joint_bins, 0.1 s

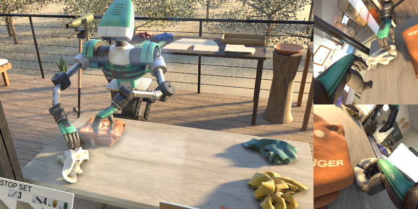R joints 72 25 -71 62 93 -40 -43, 663 -35 838, 20 16 -97, 46 86 24, 34, tips 15 22 125, 21 71 125, 4 72 126, -12 72 122, -27 74 109. L joints 65 31 -36 76 66 -66 -37, 679 163 968, 30 0 -95, -55 82 -17, 43, tips 15 -18 124, 21 -76 125, 4 -76 125, -12 -77 122, -28 -79 109. Torso joints 234. Base. Camera 1782 830 1733, -85 -29 -45, -31 95 -4

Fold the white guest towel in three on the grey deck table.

127 127 128 127 128 129 127 92 128 128 128 128 128 128 128 128 128 128 128 128 128 128 128 128 129 129 129 129 128 128 115 128 128 128 128 128 128 128 128 128 128 128 128 128 128 128 128 128 128 128
